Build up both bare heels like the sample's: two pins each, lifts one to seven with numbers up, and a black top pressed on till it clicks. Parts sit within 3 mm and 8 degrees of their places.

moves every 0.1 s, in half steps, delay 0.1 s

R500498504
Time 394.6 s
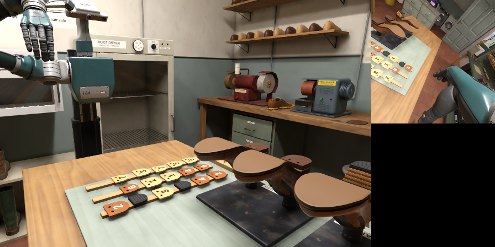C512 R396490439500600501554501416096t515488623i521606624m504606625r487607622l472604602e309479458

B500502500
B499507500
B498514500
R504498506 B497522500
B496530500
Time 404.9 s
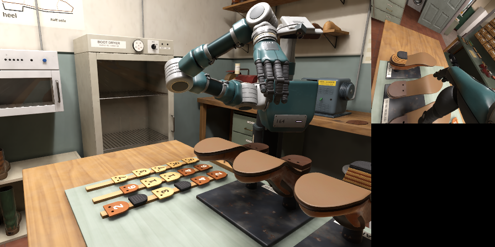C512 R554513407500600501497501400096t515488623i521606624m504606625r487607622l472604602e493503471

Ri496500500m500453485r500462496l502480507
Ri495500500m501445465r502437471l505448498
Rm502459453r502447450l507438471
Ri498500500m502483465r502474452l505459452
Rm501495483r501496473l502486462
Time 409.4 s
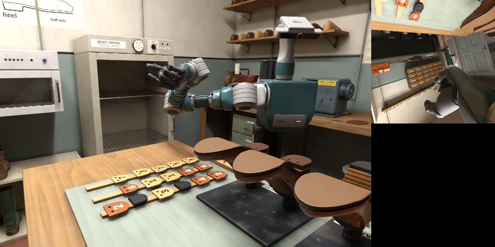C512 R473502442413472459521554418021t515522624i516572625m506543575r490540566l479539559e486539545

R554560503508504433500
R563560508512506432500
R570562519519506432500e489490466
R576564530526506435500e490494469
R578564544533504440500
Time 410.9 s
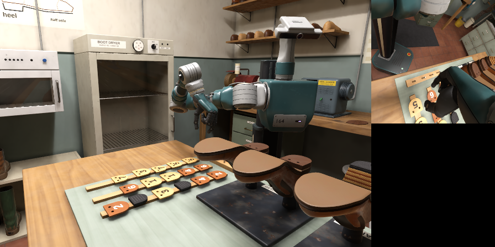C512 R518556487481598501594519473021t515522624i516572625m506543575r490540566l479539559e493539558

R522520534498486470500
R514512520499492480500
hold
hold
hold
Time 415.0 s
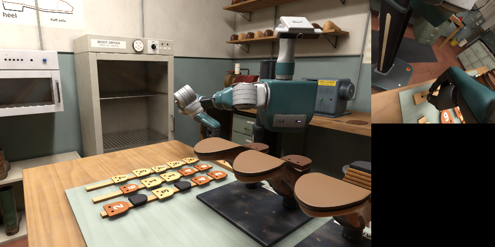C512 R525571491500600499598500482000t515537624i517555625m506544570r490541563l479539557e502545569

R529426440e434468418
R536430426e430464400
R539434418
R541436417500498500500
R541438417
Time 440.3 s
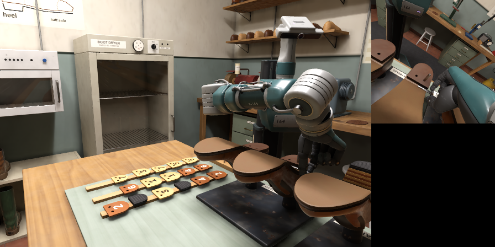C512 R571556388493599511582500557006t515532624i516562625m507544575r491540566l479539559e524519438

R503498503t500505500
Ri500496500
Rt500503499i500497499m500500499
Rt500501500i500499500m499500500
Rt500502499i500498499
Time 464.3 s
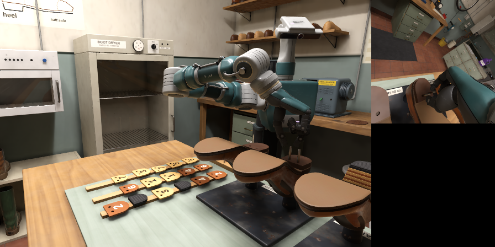C512 R566541403501599488598497482005t516532624i515561625m507543573r490540565l479539559e492509471

R465482583t499499500e464510570
R460492598504500501500e462520580
R458498602504500500500
R457500604506500500500
R457502604508500501500
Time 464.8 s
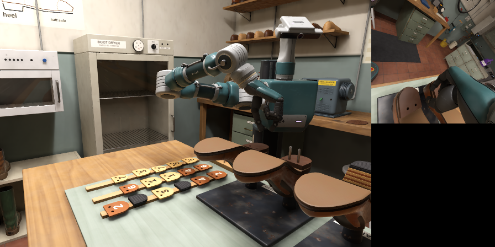C512 R556538426501600490598497482006t515531624i515561625m507543574r490540566l479539559e483512489

R457502604
R458506602506500500500
R460516602508500501500
R462534597508500501500
R466552592508500501500e511566602
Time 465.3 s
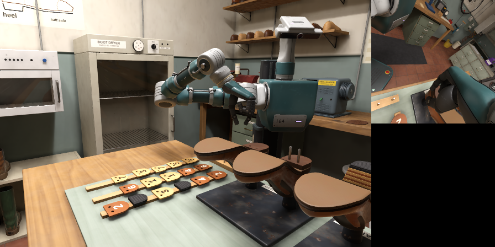C512 R544541453501600496598499482006t515531624i515561625m507543574r490540566l479539559e479524514

R474568582
R480580571504498501500
R486588556504500501500
R489588541e535538577
R494578523e529528555
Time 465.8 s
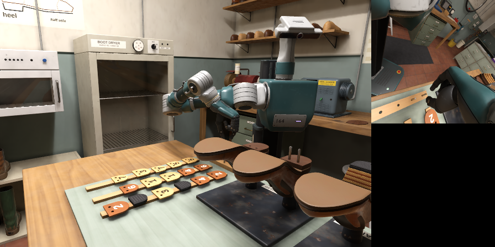C512 R538561472501600499598499482006t515531624i515561625m507543574r490540566l479539559e484540540

R498560510
R501538503
R503516499
hold
hold
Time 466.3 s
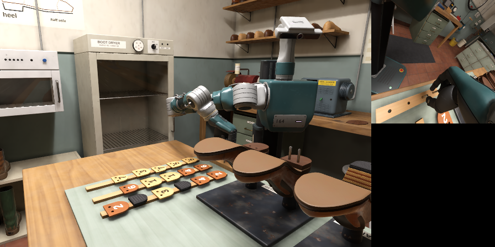C512 R538572474500600500598499482006t515531624i515561625m507543574r490540566l479539559e489543549

hold
R502500501
R501510498
R501526498
R501532498
R501526498
R501516498
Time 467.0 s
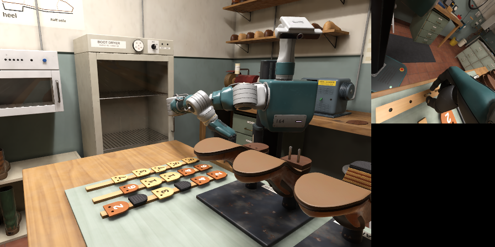C512 R537577474501600500598499482006t515531624i515561625m507543574r490540566l479539559e489543550

hold
hold
hold
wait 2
R503500497
hold
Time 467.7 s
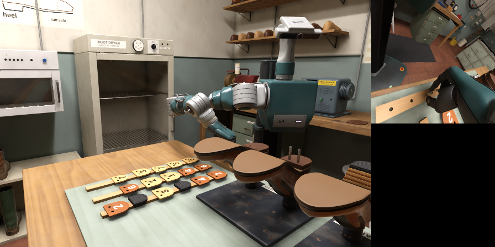C512 R537579474500600500598499482006t515531624i515561625m507543574r490540566l479539559e489543550

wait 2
R502500501t500503500i500498500
R501500503t500505500i500496500
hold
R502498501t500501500i500499500
R503486499t500502499i500498499m500500499r500500499l500500499e500504494
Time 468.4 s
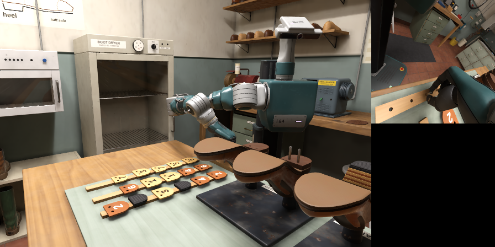C512 R537579474500600500598499482000t515535624i516558625m507543574r490540566l479539559e489543550

R503470499t500501500i500499500m499500501r500500501l500500501e498506493
R503452499t500502500i500498500m499500500r500501500l501500500e495502485
R503436497i500499500m500500499r500500499l500500499e489498477
R504422482501500498500t500502499i500498499m500500497r500500497l500500498e479488460
R507414469t500501500i500499500m500500501r500500501l500500501e471476440
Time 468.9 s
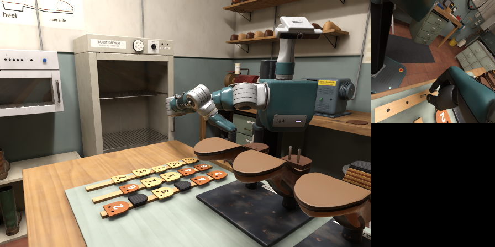C512 R537569473500600499598500482000t515537624i516556625m506543573r490540565l479539559e488543547

R509410452500500496500t500501500i500499500m500500501r500501500l501500500e468462424
R511412442498500493500t500501500m500500499r500500499l501500499e472458415
R515418431r500500498
R518428421500500496500m500500501r500500501l500500501
R526446412498500493500t500501500m500500501r500500501l500500501
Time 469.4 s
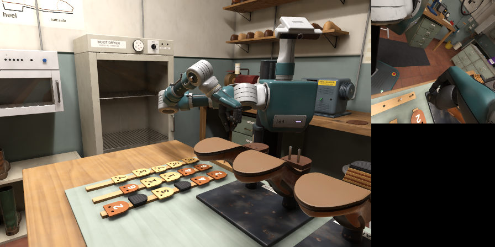C512 R539546460504600499598496482000t515539624i516554625m506543572r490540564l479539558e480533526

R531466405498500493500m500500499r500500499l500500499
R533486404
R534498408499500497500t500498501i500501501m500500502r500500502l500500501
R531504422m500500502r500500502e511466436
R525506437m500500502r500500502e510474450
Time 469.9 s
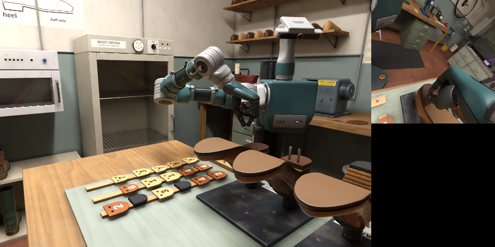C512 R547539435508600499598492482000t515539624i516555625m506543572r490540564l479539558e480519502

R519508456r500500501e509484465
R513514471e506494479
R507508488
R503502497
hold
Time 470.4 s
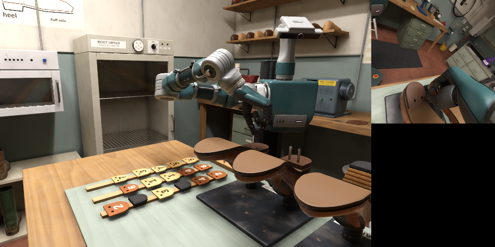C512 R551541424509600499598491482000t515538625i516556626m506543574r490540566l478539559e482515492

hold
hold
hold
R502500505
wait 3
Rt500495500i499505500
Rt500494500i499506500
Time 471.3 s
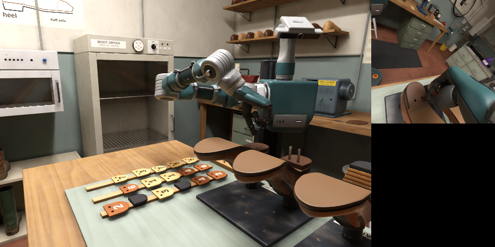C512 R551541424509600498598491482000t515538625i516556626m506543574r490540566l478539559e482515493

hold
hold
hold
hold
R501492509
R497480520
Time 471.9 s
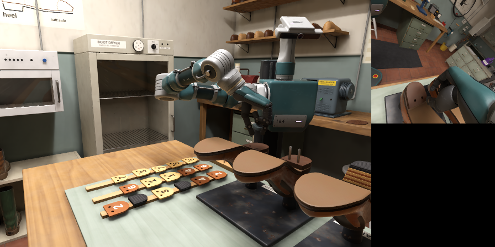C512 R551541424509600498598491482005t515532625i515561626m506544574r490540566l478539559e482515492

R489478541
R480488565499500502500
R473498586
R469504595500500504500
R470514598502500505500
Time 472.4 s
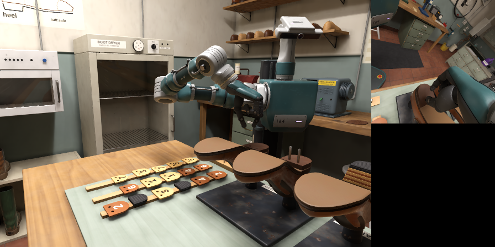C512 R546538437508600498598492482005t515532625i515561626m506544574r490540566l478539559e479520504

R473526597502500507500
R477542592504500508500
R481556585e516558589
R487570574502498505500e522560591
R491580565502498505500e528556585
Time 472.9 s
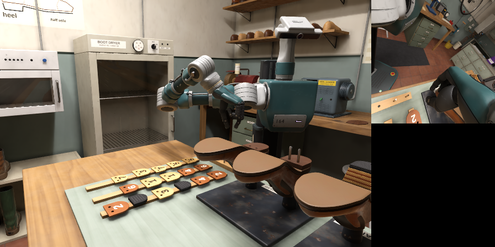C512 R539547461503600499598497481005t515532625i515561626m506544574r490540566l478539559e480533527

R495582554502500505500
R497580537
R499570521
R499556508e517512534
R500536500e510508514
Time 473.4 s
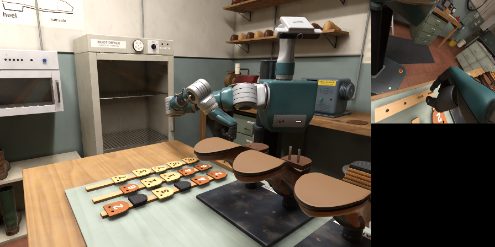C512 R537567474501600500598499482005t515532625i515561626m506544574r490540566l478539559e487543547

hold
R503502499
hold
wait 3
R501500498
hold
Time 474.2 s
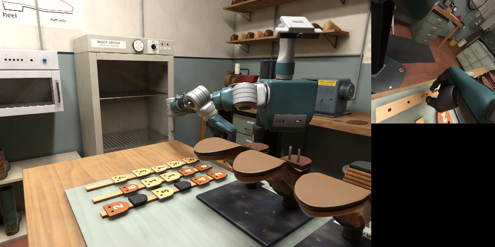C512 R537572474500600500598500482005t515532625i515561626m506544574r490540566l478539559e489544548

hold
hold
R504516500
R504532500
R503532499
R502522501
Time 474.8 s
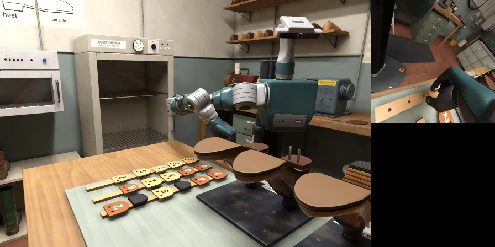C512 R537576474500600500598500482005t515532625i515561626m506544574r490540566l478539559e489543549

R502512501
hold
hold
hold
Rt500504500i500496500
Rt500505499i500496499m500500499r500500499l500500499
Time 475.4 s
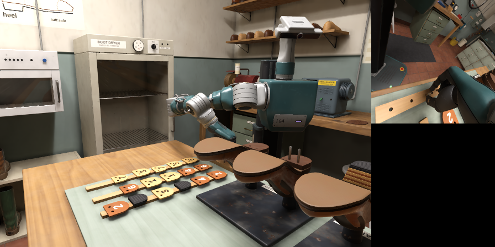C512 R537579474500600500598500482005t515532625i515561626m506544574r490540566l478539559e489543550

Rt500504500i500497500m500500501r499500500l501500500
Rt500503499i500497499m500501500r500500499
Rm500500499r500500499l500500499
Rt500501500i500499500m499500500r500500501l500500501
Rt500502500i500498500m500500499r500500499l500500499
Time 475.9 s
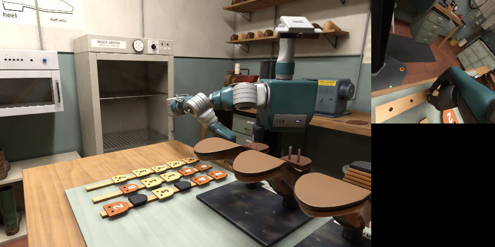C512 R537579474500600500598500482000t515537624i516556625m506544573r490540565l479539559e489543550

Rm500500498
Rt500503499r500500498l500501498
Ri500497499m500500498r500501498
hold
Rl501500499
Rr500500499
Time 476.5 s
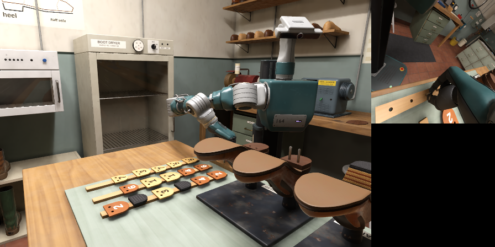C512 R537579474500600500598500482000t515537624i516556625m506544571r490541563l478540557e489543550

R504492501
R504478501
R503460499e496506488
R501444496e492504482
R504428489e483494466
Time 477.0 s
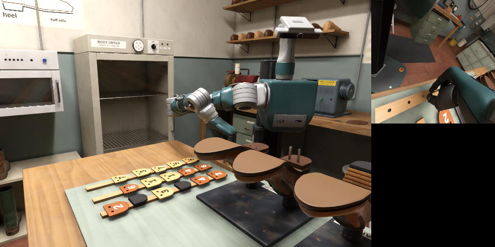C512 R537573474500600500598500482000t515537624i516556625m506544571r490541562l479540557e489544549

R506416477501500498500e474480450
R506412460500500496500e469470433
R509410446500500496500e468458420
R513414437500500496500e472452409
R516422427500500494500e478448409
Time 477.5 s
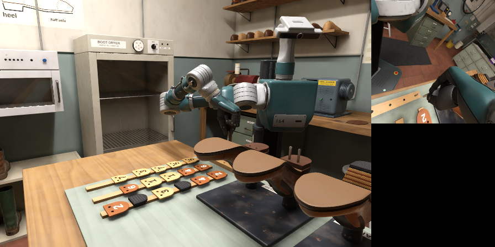C512 R539550464503600499598497482000t515537624i516556625m506544571r490541562l479540556e482537533

R522438417498500493500e486442410
R528456406498500495500
R533476404
R535494406499500497500
R534504414
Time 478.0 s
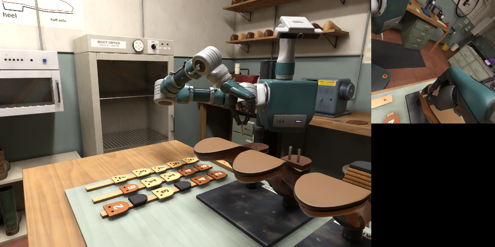C512 R545538440507600499598493482000t515537624i516556625m506544571r490541562l479540556e479522508

R529506428
R522508446498500499500
R516512463
R510512480
R505506493
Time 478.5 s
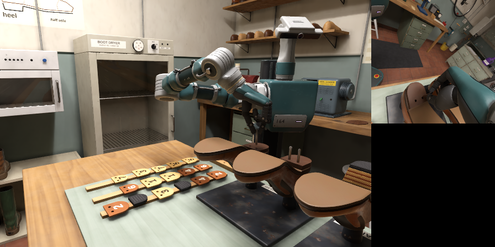C512 R551541424508600499598492482000t515537624i516556625m506544571r490541562l479540556e482515492

hold
R501498503498500499500
hold
hold
hold
